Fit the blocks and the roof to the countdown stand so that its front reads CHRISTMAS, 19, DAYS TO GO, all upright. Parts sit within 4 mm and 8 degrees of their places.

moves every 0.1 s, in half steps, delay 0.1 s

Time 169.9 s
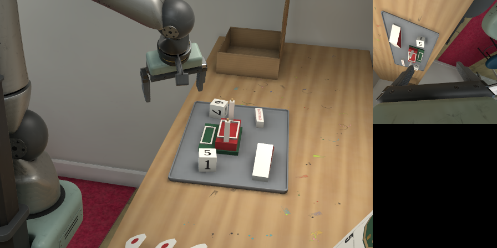C528 R496634547499588547404513474110e411553519

hold
B503500500
B510500500
B520500500
B531500500
B540500500
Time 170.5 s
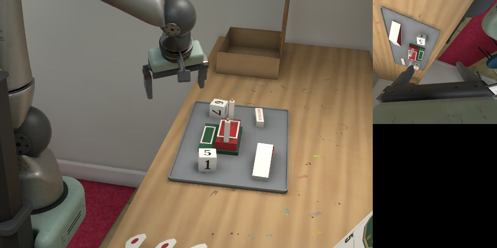C528 R498634555499588547404513474110e413553528

B547500500
B554500500
B559500500
B563500499
B565500499
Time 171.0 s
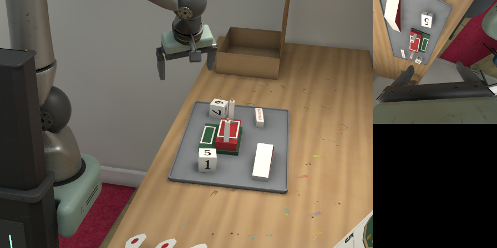C528 R504634585499588547404513474110e419553558

B566500500
B565500500
B562500500
B558500500
B553500500
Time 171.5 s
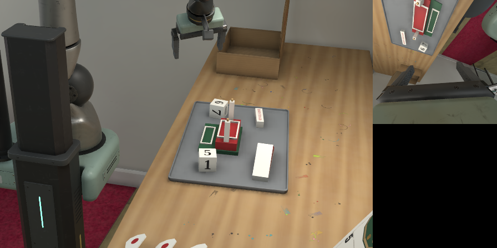C528 R512634620499588547404513474110e427553593

B546500500
B538500500
B529500500
B520500500
B510500500
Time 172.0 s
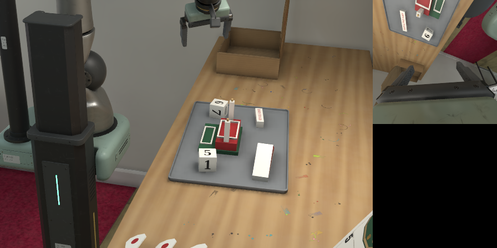C528 R516634639499589546404513474110e431553612

hold
hold
hold
hold
R502502499
R515510499501494502500
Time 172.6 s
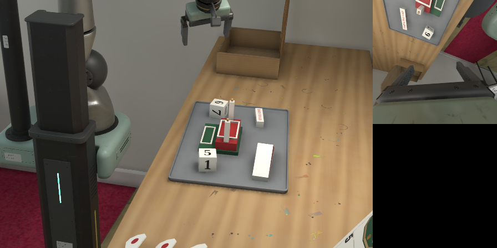C528 R516634639499588547404513474110e431553612

R532522499501486504500
R549534500501478504500
R559542498500472506500
R567548497500470506500
R571552496502468506500
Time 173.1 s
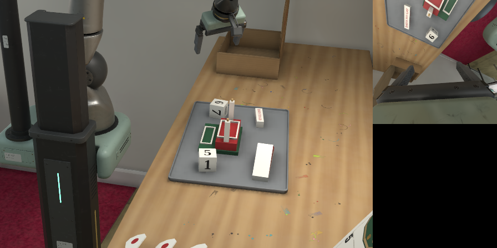C528 R528642639486588546410509456110e457555614

R565552498503466508500
R563554499501466508500
R559554498500468506500
R553552500502468506500
R549552500502466506500
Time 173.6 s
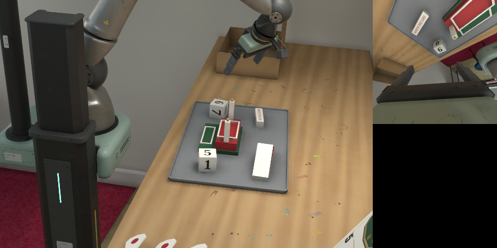C528 R546657639466586539429504430110e488568615

R544552499500466506500
R539552501501468508500
R535552502503468508500e568564501
R532552501502466506500
R528552501500466506500
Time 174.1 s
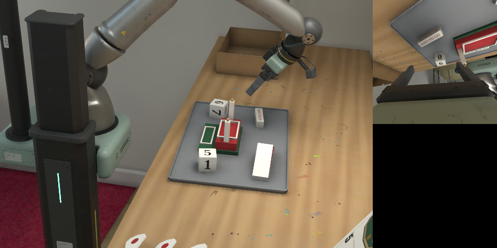C528 R558672639449582527455501411110e508586617

R522552503500466506500
R520552503503468508500
R516548503502470506500
R513542502500472506500
R508530504499480504500
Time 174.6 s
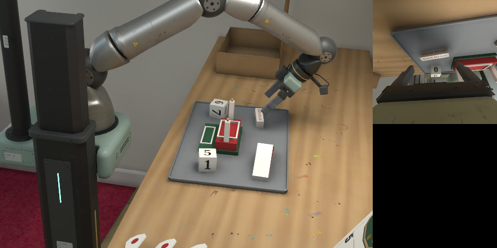C528 R564686639438578509485500401110e520604622

R505522502501486502500
R504512499
R502506499500498500500
R500502500
hold
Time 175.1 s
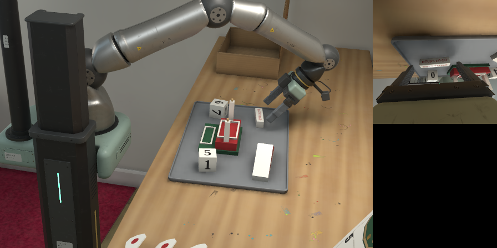C528 R565690640436577504494500400110e521607624

hold
R494508500
R485516501
R484520502
R484520502
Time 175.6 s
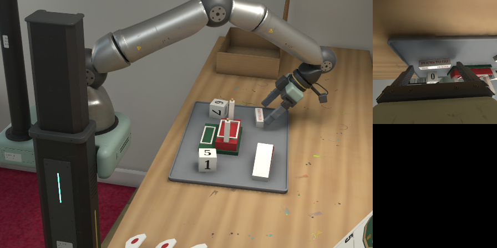C528 R562693640436577504494500400110e521606624

R488514502
R492508501
hold
hold
R502500499500500500460
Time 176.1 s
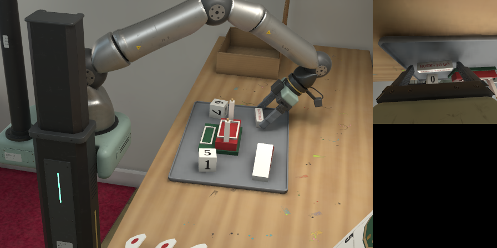C528 R560695640436577504494500400110e520606624

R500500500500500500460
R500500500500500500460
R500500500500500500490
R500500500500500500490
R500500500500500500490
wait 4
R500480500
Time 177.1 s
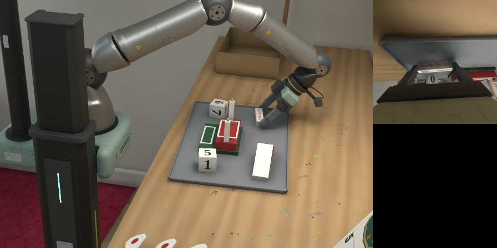C528 R560695640436577504494500400089e520606624

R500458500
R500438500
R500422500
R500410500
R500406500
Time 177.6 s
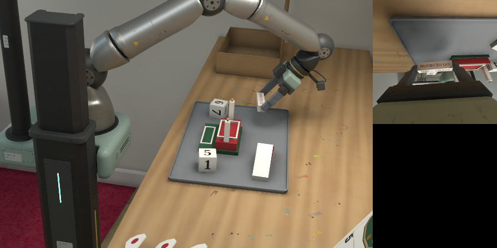C528 R560677640436577504494500400089e515597623

R500410500
R500420500
R500442500
R500460500
R500478500
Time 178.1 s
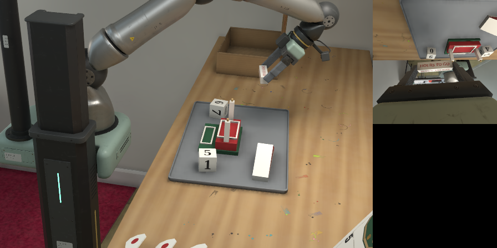C528 R560657640436577504494500400089e511591623

R500490500
hold
hold
hold
B497500500
B488500500
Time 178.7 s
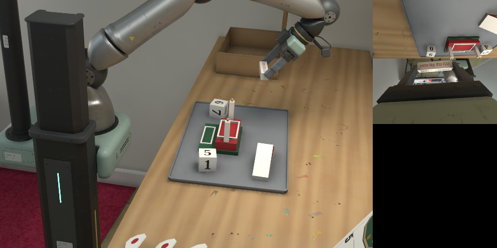C528 R560656640436577504494500400089e511591623

B476500500
B465500500
B455500500
B447500500
B441500500
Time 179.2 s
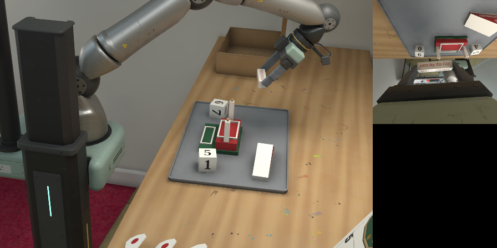C528 R556656619436577504494500400089e507591602

B438500500
B438500500
B440500500
B444500500
B450500500
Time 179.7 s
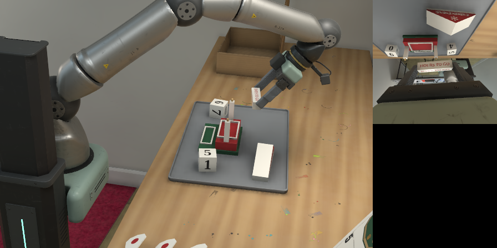C528 R549656586436577504494500400089e499591569

B458500500
B468500500
B480500500
B492500500
hold
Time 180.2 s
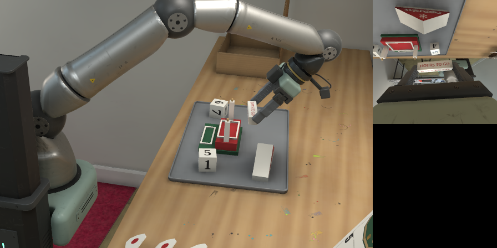C528 R545656571436577504494500400089e496591554

hold
hold
hold
R495484504499500496500
R488472508499500492500
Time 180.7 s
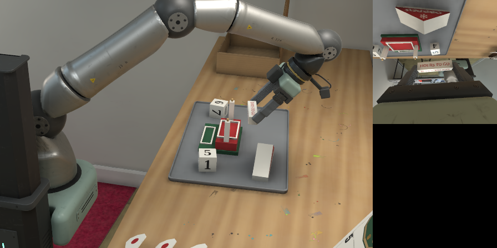C528 R545655572437577503494500400089e495589555

R474478518498500482500
R464498525497502473500
R456508532497502469500
R457514534496502465500
R455518535495502463500
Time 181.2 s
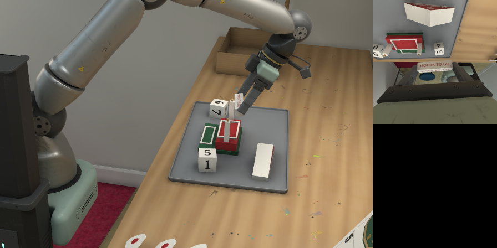C528 R535655579458591502493499400089e477572557

R453516534496502465500
R456516532496502465500
R463516532495502463500
R467516533496502465500
R471514532496502465500
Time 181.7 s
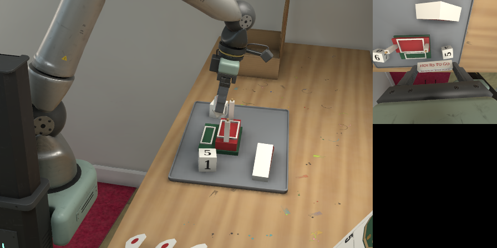C528 R523660588491600499490498401089e454560557

R475514532496502465500
R479514531496502465500
R485514529496502465500
R489512527495500463500
R493512528495500463500
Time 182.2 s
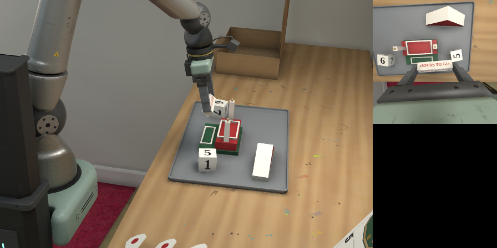C528 R518663596526596495488498401089e441556558

R497512529496502465500
R503512527496502465500
R504514524496502465500
R507516525496502465500
R507522525495502463500
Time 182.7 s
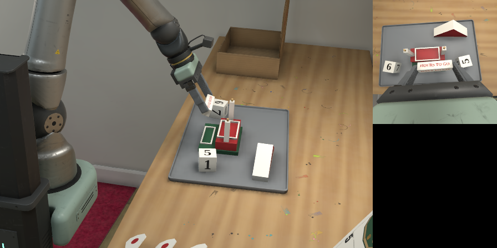C528 R519668604556582491486498401089e439557564

R507536525495504463500
R507550525496502465500e531530576
R505562520498500475500
R501568510501500485500
R501554504
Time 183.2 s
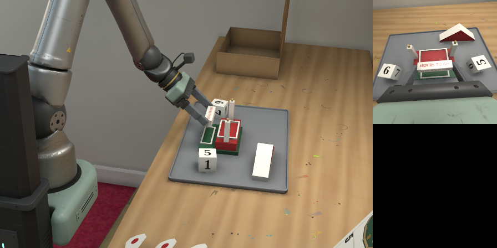C528 R520682609575565488484500401089e446565584

R501538502
R500524500
R500516500
R499508498
R499506498
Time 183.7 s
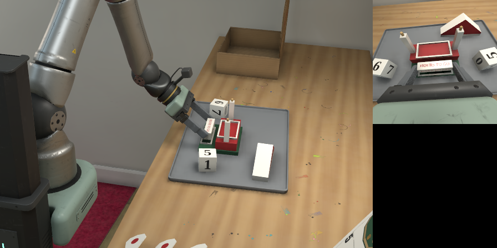C528 R520689609576564488484500401089e450569589

R500504500
hold
R500502500
hold
hold
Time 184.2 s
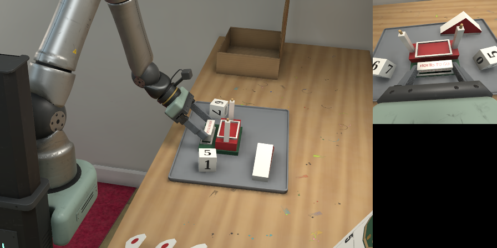C528 R520690609576564488484500401089e450570590

hold
R499500503
R499502503
R499504503
R501504502
R500506500
R500508500
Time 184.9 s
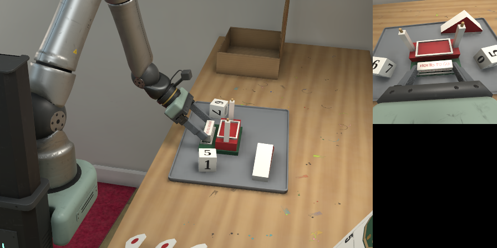C528 R520691610576564488484500401089e450570591

R500506500
R500508500
hold
hold
R500500500
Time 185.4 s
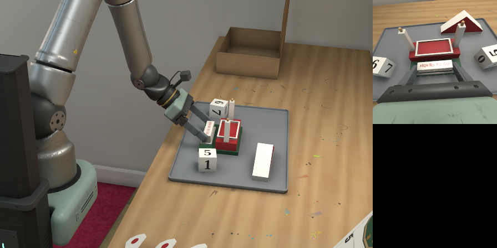C528 R520691610577563488484500401089e451571591

R500496500
R499494498
R500494500
hold
R500498500
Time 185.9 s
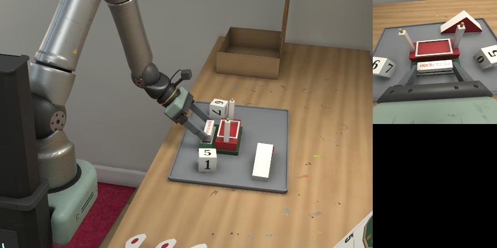C528 R520690610576564488484500401089e450570590

hold
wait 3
R498502501
R498504501
R500506500
R500506500
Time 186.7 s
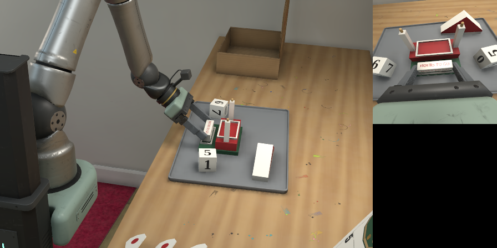C528 R519691610576564488484500401089e450570590

R500506500
R500506500
R500504500
hold
R500502500499502503500
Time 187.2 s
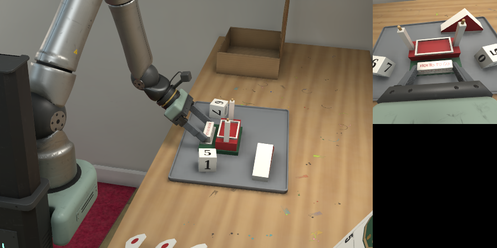C528 R520692610576564488484500401089e451571591

hold
R500502500500500500500
hold
hold
R500502500500500500513
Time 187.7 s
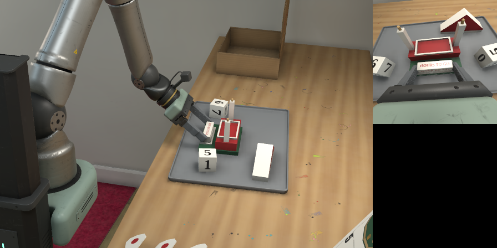C528 R519692610575565488484500401089e451571591

hold
hold
hold
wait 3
R487486505
R477472512
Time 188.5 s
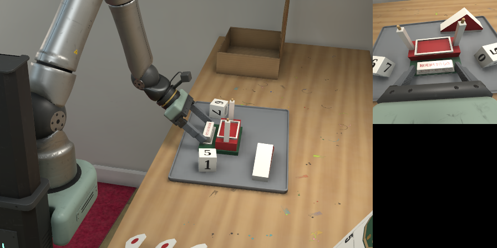C528 R518691610575564488484500401102e450570591

R479460531500504500500
R491452552498508501500
R504452571498510501500
R516460581500512500500
R523480587500514500500
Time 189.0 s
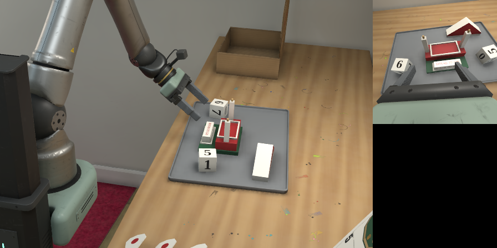C528 R517679626574565481476500403102e445568590

R523496589500514500469
R523510583500512500500
R519518572501510497500
R513518555501508497500e522542539
R509514537500504500500
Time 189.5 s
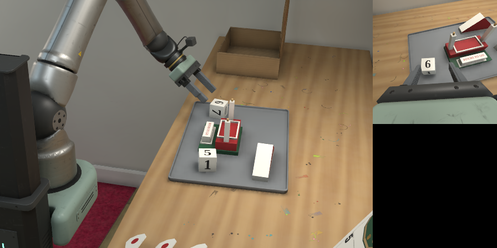C528 R522681647572564473465500406071e451581604

R509508518500502500500
R503504508
R501500502
hold
hold
hold
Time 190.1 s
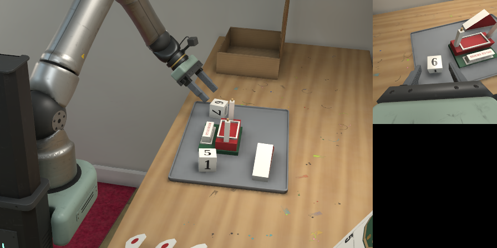C528 R523682650571564472464500407071e452583606

R511510496
R523520492500502500500
R528524490
R524522489
R518516491
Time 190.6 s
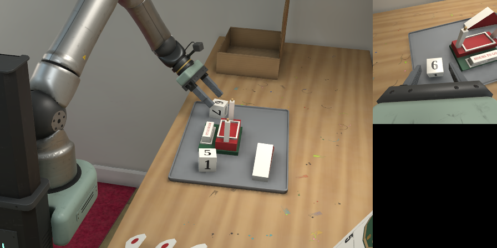C528 R529687648571564471463500407071e455586608

R511508496
R504504499
R502502499
hold
R500500500500500500460
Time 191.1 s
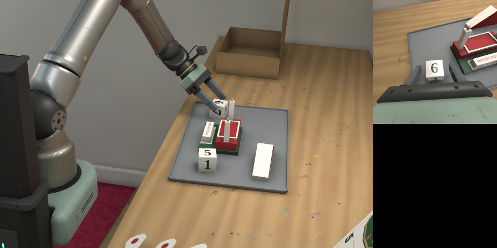C528 R530688647571564472463500407071e456587608

R498500501500500500460
R500500500500500500460
R500500500500500500490
R500500500500500500490
R500500500500500500490
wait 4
R497482499498498501500
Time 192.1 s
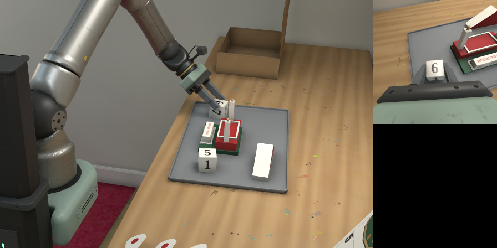C528 R530688647571564472463500407044e456587608

R497464497494494502500
R493464492487488507500
R490474489482482509500
R489482487478478510500
R486486486476476511500
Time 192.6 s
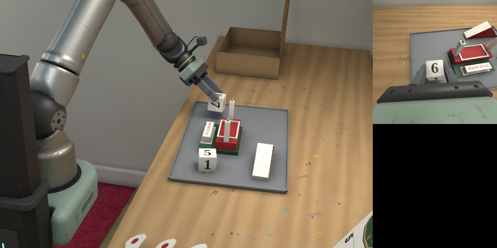C528 R528680645571565473477485404044e454581603

R486490486477476512500
R486490486477476512500
R486490484476476511500
R486490484476474511500
R486490486476474511500
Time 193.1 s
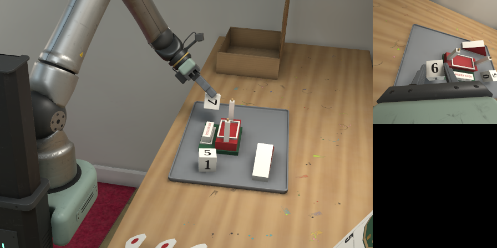C528 R524677640570567475503462408044e453576597

R486492484474476511500
R486490486476476511500
R486490486476474511500e500486477
R486490486476474511500
R488492483476474511500
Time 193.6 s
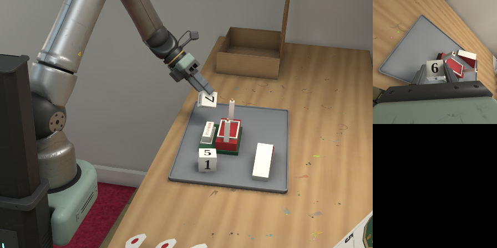C528 R520675636570568477530443423044e452572591

R488492485476474511500
R492492484478476510500
R492494484478476510500
R492494484476474511500
R493496486476474509500
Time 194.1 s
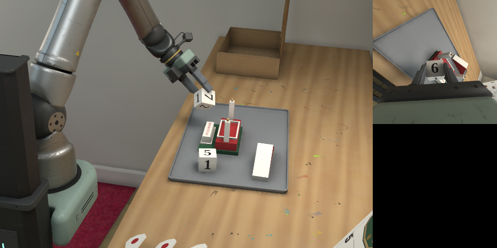C528 R518673632568570478553432448044e450568586

R495496485477474508500
R496494482478474510500
R498496482476474511500
R498498484477472508500
R498498484477472508500
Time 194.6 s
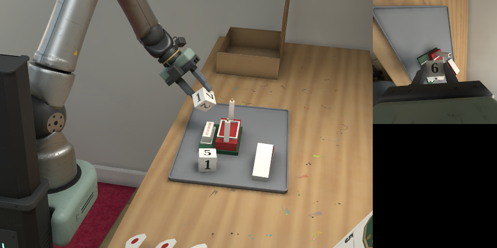C528 R517672627568571481568429480044e449565582

R500498483477474508500
R502500482477474508500
R502500482477472508500
R504500482477472508500
R505502483477474508500
